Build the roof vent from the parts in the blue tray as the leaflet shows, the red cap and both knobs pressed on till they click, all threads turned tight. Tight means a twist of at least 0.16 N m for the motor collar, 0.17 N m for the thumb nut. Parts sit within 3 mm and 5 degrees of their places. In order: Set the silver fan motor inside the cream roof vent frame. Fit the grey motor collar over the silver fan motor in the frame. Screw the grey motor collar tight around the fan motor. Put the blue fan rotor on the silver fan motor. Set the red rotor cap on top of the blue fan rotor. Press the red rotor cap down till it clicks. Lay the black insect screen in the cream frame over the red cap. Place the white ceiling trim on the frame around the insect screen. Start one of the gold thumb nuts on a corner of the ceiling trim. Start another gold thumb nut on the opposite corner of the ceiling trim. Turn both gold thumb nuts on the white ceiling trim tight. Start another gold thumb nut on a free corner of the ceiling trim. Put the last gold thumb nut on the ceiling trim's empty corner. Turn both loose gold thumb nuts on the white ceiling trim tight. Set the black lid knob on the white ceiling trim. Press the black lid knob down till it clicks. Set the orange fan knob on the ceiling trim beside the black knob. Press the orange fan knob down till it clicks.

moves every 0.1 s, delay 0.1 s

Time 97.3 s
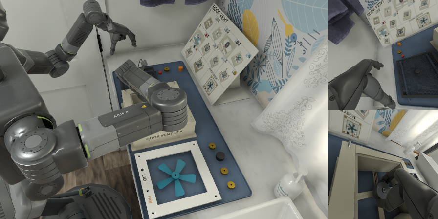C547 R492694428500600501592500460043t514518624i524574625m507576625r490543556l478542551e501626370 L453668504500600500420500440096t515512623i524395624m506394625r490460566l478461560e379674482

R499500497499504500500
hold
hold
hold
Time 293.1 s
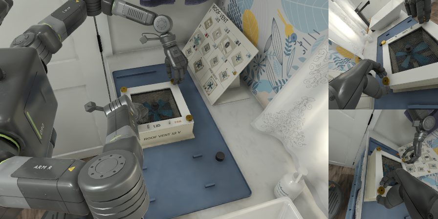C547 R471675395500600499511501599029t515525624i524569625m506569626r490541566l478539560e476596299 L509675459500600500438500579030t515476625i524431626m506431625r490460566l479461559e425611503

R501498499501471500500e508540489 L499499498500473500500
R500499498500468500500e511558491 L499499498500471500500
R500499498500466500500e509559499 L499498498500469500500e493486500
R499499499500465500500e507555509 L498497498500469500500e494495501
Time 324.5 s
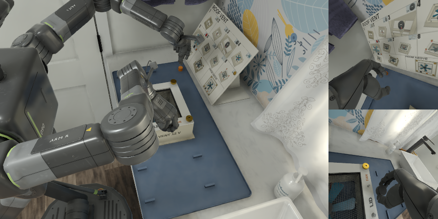C547 R494671395501600500589499455024t515527624i524565626m506566625r490542556l478541551e479599332 L520667482501600500460500409033t515477624i524429626m507429625r490460566l478461560e439602492

R474500506e499504512
R486505502e502511507
R494504500
hold
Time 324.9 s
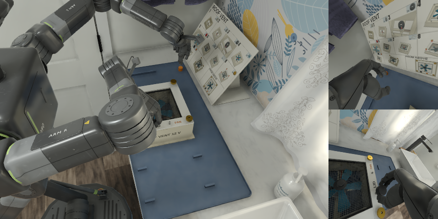C547 R485671398500600500590500456024t515527624i524565626m506566625r490542556l478541551e479601335 L521667482501600500460500409033t515477624i524429626m507429625r490460566l478461560e440602492

hold
R498504499
R498508499501500500500e503512500
R498510499e505519498
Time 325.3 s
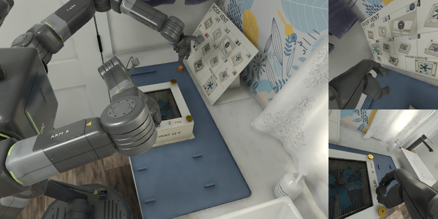C547 R484672398500600500590500456024t515527624i524565626m506566625r490542556l478541551e479603335 L520667482501600500460500409033t515477624i524429626m507429625r490460566l478461560e439602492

R500508499e504517499
R500507499e503513499
R499506499e502512501
R498503499e502510499
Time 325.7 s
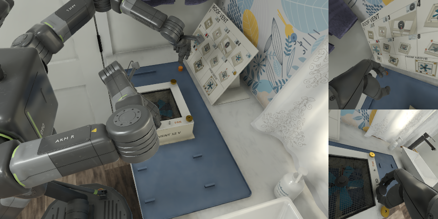C547 R485676398500600501590501456024t515527624i524565626m506566625r490542556l478541551e481609335 L521667482501600500460500409033t515477624i524429626m507429625r490460566l478461560e439602492

hold
R499500499
hold
hold
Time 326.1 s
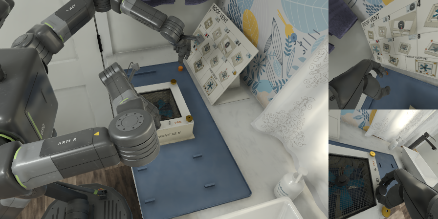C547 R484677398500600501590500456025t515526624i524566626m506566625r490542556l478541551e481610334 L521667482501600500460500409033t515477624i524429626m507429625r490460566l478461560e439602492

Rt500507499i499495499m500497499r500501500
Rt501500500i500499500m500499500r500500499
Rt500499500i500501500m500501500r500499500
Rt500499500i500502500m500502500r500499500
Rt500498500i500502500m500502500
Rt500497500i500503500m500503500r500501500
Rt500495500i500507500m500505500r500500503l500500502
Rt500497500i499505499m500504500r500499504l500499503
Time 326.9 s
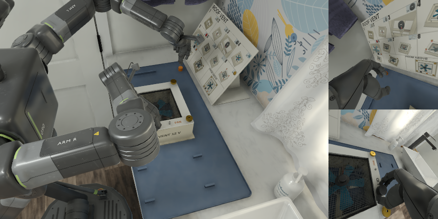C547 R484677398500600501590501456032t515523624i524569626m506570625r490542556l478541551e481610335 L521667482501600500460500409033t515477624i524429626m507429625r490460566l478461560e439602492

Rr500499507l501498506
Rl500499504
Rr500500502l500500503
Rr500500502l500500502
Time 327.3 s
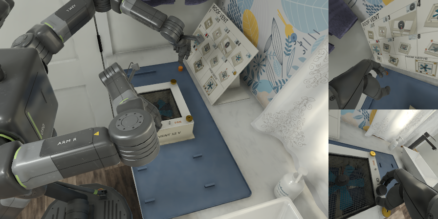C547 R484677398500600501590501456038t515521624i524574625m506573625r490540563l478540557e481610335 L521667482501600500460500409033t515477624i524429626m507429625r490460566l478461560e439602492

R499495499r500500502
R499488499r500500502e498488500
R503485496r500500502l501500501e497481497
R509486492e497480493 L499499499
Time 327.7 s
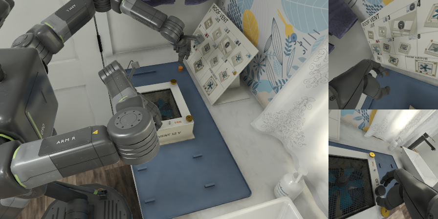C547 R485673398500600501590500456038t515521624i524574625m506573625r490540565l478539559e480606334 L521667482501600500460500409033t515477624i524429626m507429625r490460566l478461560e439602492

R513491489499500500500e499487489
R515495488
R511499491
hold
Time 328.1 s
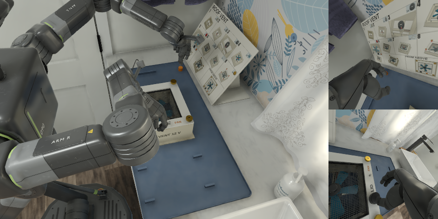C547 R491671394500600500590500456038t515521624i524574625m506573625r490540566l479540559e480603330 L521667482501600500460500409033t515477624i524429626m507429625r490460566l478461560e439602492

hold
hold
hold
R499502498
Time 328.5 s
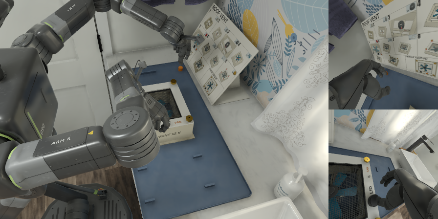C547 R491671394500600500590500456038t515521624i524574625m506573625r490540566l479540559e480603330 L521667482501600500460500409033t515477624i524429626m507429625r490460566l478461560e439602492

R499505498
R499507498
R499508498
R499510498t501500500
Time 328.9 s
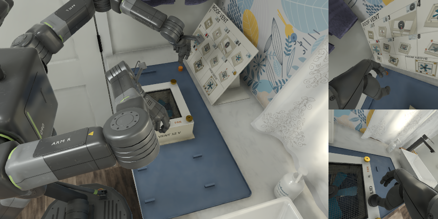C547 R491672394500600501590500456038t514521624i524574625m506573625r490540566l479540559e481604329 L520667482501600500460500409033t515477624i524429626m507429625r490460566l478461560e439602492

R499513498
R499515498t501499501
R499517498
Rt502498502
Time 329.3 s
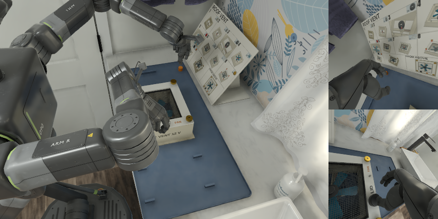C547 R491673394499600502590501456037t514522623i524574625m506573625r490540566l479540559e481605329 L520667482501600500460500409033t515477624i524429626m507429625r490460566l478461560e440602492

R500517498
hold
Rt503497502
Rt503497502
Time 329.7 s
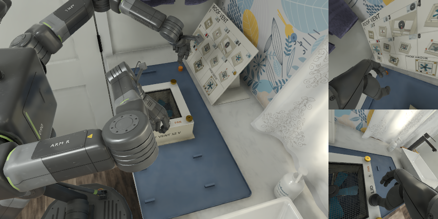C547 R491673394499600502590502456037t514522624i524574625m506573625r490540566l479540559e481605328 L520667482501600500460500409033t515477624i524429626m507429625r490460566l478461560e440602492

R499514498t504496502
R499509498
R499503498
R499498499
R499495500t503496501
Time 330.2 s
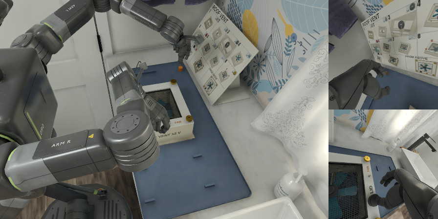C547 R491672393499600501590502456039t516520625i524574625m506573625r490540566l479540559e481604329 L521667482501600500460500409033t515477624i524429626m507429625r490460566l478461560e439602492

hold
Rt499501499
Rt498502499
Rt498502499
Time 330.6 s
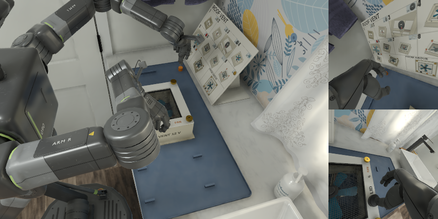C547 R491671394500600500590500456040t517519625i524574625m506573625r490540566l479540559e481604329 L520667482501600500460500408033t515477624i524429626m507429625r490460566l478461560e439602492

R499498497 L499500499500499500500t500502500i500498499m500498500
R500492493500498500500 L500504504500496500500
R502485486500497500500e498487485 L500509511500492500500
R507479471500493500500 L500517519500486500500
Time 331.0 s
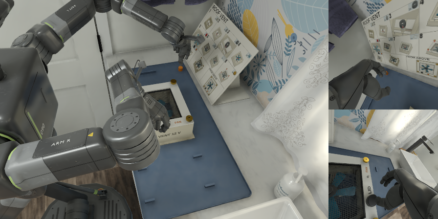C547 R491669391500600500591500458039t516520625i524574625m506573625r490540566l479540559e480601326 L521669485500600499465500406036t515479624i524427625m507427625r490460566l478461560e440603492

R510476457500490500500 L500524526500480500500
R512473446500487500500 L500531534501475501500
R513471441500486500500 L501534537501473501500
R514470439500485500500e475493422 L500534537501474500500
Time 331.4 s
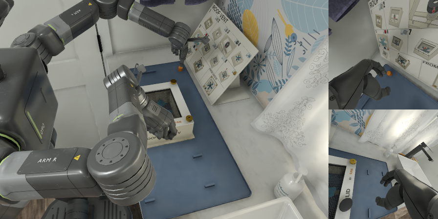C547 R496658371500600500597500474039t516520625i524574625m506573625r490540566l479540559e476596300 L521681498499600500497500400037t515479624i524427625m507427625r490460566l478461560e446611489

R513471440500485500500e467496424 L500529532501477499500
R513471441500485500500e462502429 L500521524501483499500
R513471440500485500500e458509434 L499513516500488500500
R513472443500486500500e458511444 L500505508500494500500
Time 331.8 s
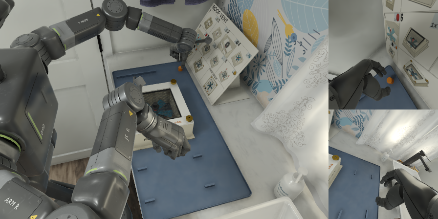C547 R503646347500600500600500495039t516520625i524574625m506573625r490540566l479540559e462596270 L521691509500600500523500403037t515479624i524427625m507427625r490460566l478461560e451619484

R511476448500487500500 L499501502
R508481460499490500500
R505487473499493500500
R503493487
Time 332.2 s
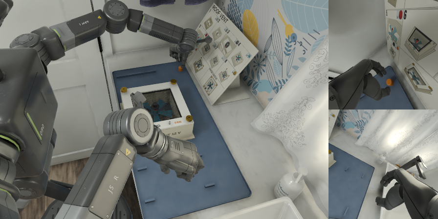C547 R506639330500600500599500510039t516520625i524574625m506573625r490540566l479540559e449601256 L521692509500600500525500403037t515479624i524427625m507427625r490460566l478461560e452620484

hold
R499499500
hold
hold
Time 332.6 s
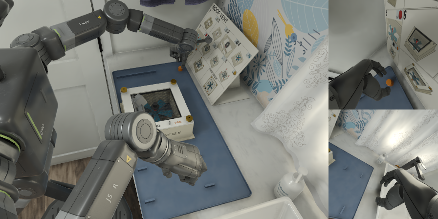C547 R507638329500600500599500511039t516520625i524574625m506573625r490540566l479540559e448601255 L522692509500600500524500403037t515479624i524427625m507427625r490460566l478461560e452620484

hold
L499499500
R499499501 L499499501
hold
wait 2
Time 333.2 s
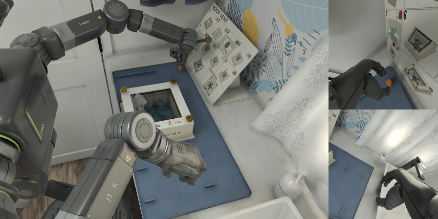C547 R507638329500600500599500511039t516520625i524574625m506573625r490540566l479540559e449601256 L522692510500600500524500403037t515479624i524427625m507427625r490460566l478461560e452620484

L499504499
L499509499
L500513499
L500513500500500499500
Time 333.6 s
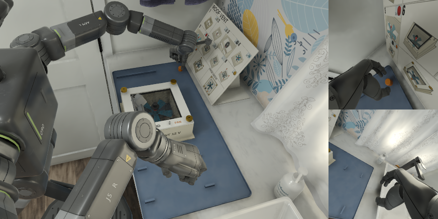C547 R507638329500600500599500511039t516520625i524574625m506573625r490540566l479540559e449601256 L522695509500600500524500403037t515479624i524427625m507427625r490460566l478461560e453622483

L499512500
L498508500
L499504499
L499501499
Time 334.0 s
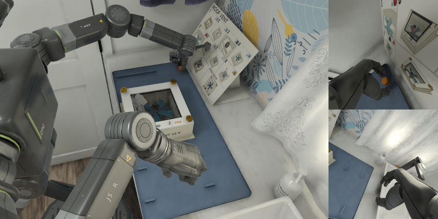C547 R507638329500600500599500511039t516520625i524574625m506573625r490540566l479540559e449601256 L522699509500600500524500403037t515479624i524427625m507427625r490460566l478461560e453624483

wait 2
Lt500495500i500504500m500505500
hold
Li500504500m500505500
Lt500496500i500504500m500505500
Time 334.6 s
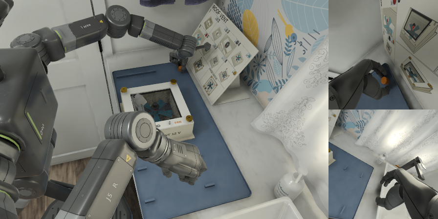C547 R507638329500600500599500511039t516520625i524574625m506573625r490540566l479540559e449601256 L522700509500600500524500403029t515475624i524431625m507432625r490460566l478461560e453624483

Li500504500m500505500
Lt500497500i500504500m500505500
Lt500496500i500504500m500505500
Li500504500m500505500
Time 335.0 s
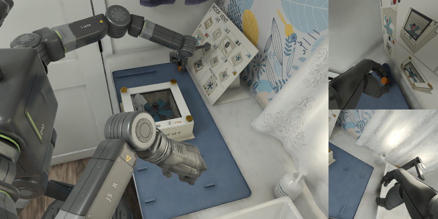C547 R507638329500600500599500511039t516520625i524574625m506573625r490540566l479540559e449601256 L522700509500600500524500403020t516471624i524436625m507438626r490460566l478461560e453624483

L499499500t499501500i500504500m500501499
Li500504500m500500499
Li500504501
Li500505500
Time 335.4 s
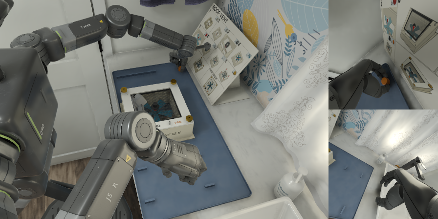C547 R507638329500600500599500511039t516520625i524574625m506573625r490540566l479540559e449601256 L522700509500600500524500403018t515472625i524440625m507439625r490460566l478461560e453624483

Lt501494499i499501499m500502499
Lt501489498i499502498m499504499r500500498l501499498
Lt501491498i499501499m500503499r500500497
Li499503499m500503499r500500497l501500497
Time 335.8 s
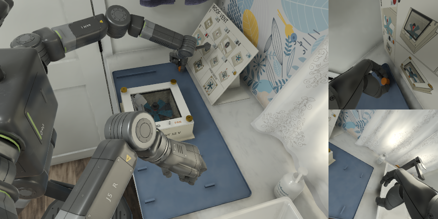C547 R507638329500600500599500511039t516520625i524574625m506573625r490540566l479540559e449601256 L522700509500600500524500403015t515470624i524440625m506439625r490460565l479461558e453624483

L499494499t501493498i499504498m500504498r500500497l500500498
L498485497t501492498i499505498r500500497l500500498e498489502
L497476486500501500500r500500497l500500498e497481503
L494471470500503500500t501491498r500500497l501499498
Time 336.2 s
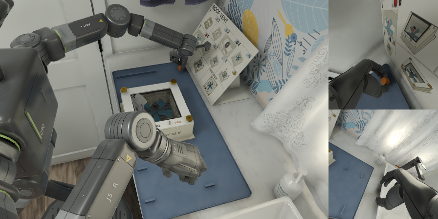C547 R507638330500600500599500511039t516520625i524574625m506573625r490540566l479540559e449602256 L521696508500600500524500403015t515470624i524441625m506440625r490460561l479460556e452620483

L492468456500504500500l500499498
L490468449500505500500m500504499r500499497l500499498
L490469446500505501500t501489497i499505499m500505498l500500498e499477496
L490470445500505501500t501488497i499506499m499506498l500499498
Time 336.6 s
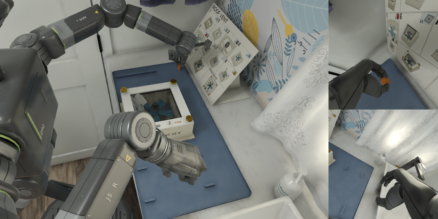C547 R507638329500600500599500511039t516520625i524574625m506573625r490540566l479540559e449601256 L519684491501600500518500402015t515469624i524440625m507439625r490459558l479459553e450611485

L490470443500505501500t501487496i499507498r499499499
L489471444499505500500
L489475443499505500500r500499499e508484484
L489483441499506500500m500506497r500498499e512486479
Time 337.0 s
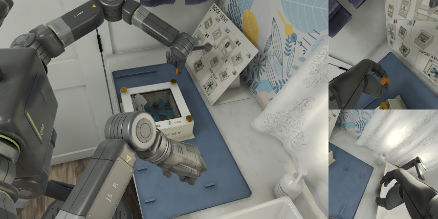C547 R507638329500600500599500511039t516520625i524574625m506573625r490540566l479540559e449601256 L515672468501600500511500401014t515469624i524441625m506440625r490458556l478458551e452603480

L489491439500506501500
R499499500 L489496438500506501500t501490497i499505498m500505498
L489500438500506500500t500492498i499504498m500504498e518495467
L489500439499506500500e516487461
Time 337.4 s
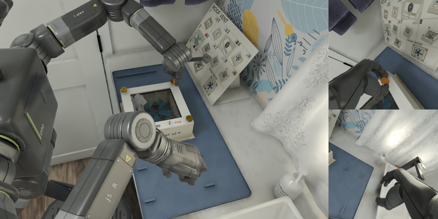C547 R507638329500600500599500511039t516520625i524574625m506573625r490540566l479540559e449601256 L511669443500600501503501400014t515469624i524441625m506440625r490457556l478458551e459601469

L488499438499505500500i499504499e515487458
L488499439499505500500t501491498e513487454
L489499443500505500500e511490455
L490500450500505500500e509496460
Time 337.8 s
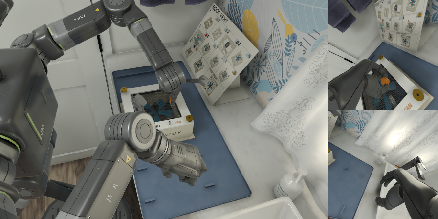C547 R507638329500600500599500511039t516520625i524574625m506573625r490540566l479540559e449601256 L507669417501600500495500400014t514469624i524441625m506440624r490457556l478458551e464595450

L492502462499504501500e507501470
L495506476499503500500
L497506488
hold
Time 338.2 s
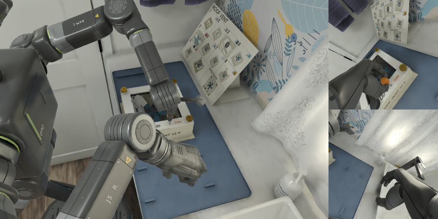C547 R507638329500600500599500511039t516520625i524574625m506573625r490540566l479540559e449601256 L504671403500600501490501401014t514469624i524441625m506440624r490457556l478458551e467596441

hold
hold
hold
hold
hold
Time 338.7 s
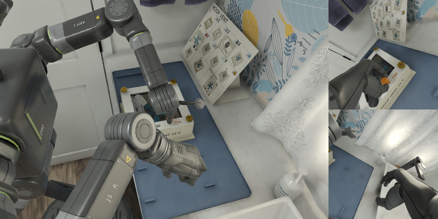C547 R507638329500600500599500511039t516520625i524574625m506573625r490540566l479540559e449601256 L504672402501600500490500401014t514469624i524441625m506440624r490457556l478458551e467596441

L499499502
hold
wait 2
L499502501501500502500
L499506501502500503500
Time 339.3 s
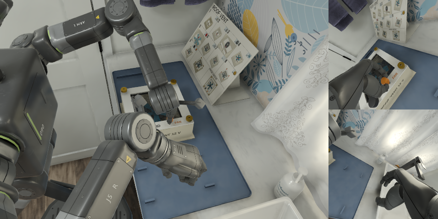C547 R507638329500600500599500511039t516520625i524574625m506573625r490540566l479540559e449601256 L504672402500600500490500401014t514469624i524441625m506440624r490457556l478458551e467597441

L499508500502500502500
L499507501
L499507501
L498507501
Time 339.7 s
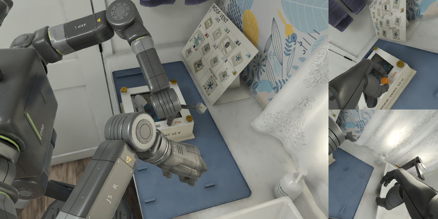C547 R507638329500600500599500511039t516520625i524574625m506573625r490540566l479540559e449601256 L504675402498600503490502401014t514469624i524440625m506439624r490457556l478458551e468599439

L499504501
hold
hold
hold
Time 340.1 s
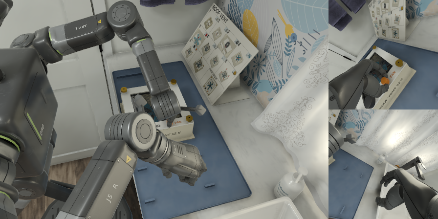C547 R507638329500600500599500511039t516520625i524574625m506573625r490540566l479540559e449601256 L504677402498600503490502401014t514469624i524440625m506439624r490457556l478458551e468600439

Lt500496499i500503499m500502499
Lt499500500i500501500m500501500
Lt500501500i500499500m500499500
Lt500501500i500498500m500498500
Lt500502500i500497500m500498500
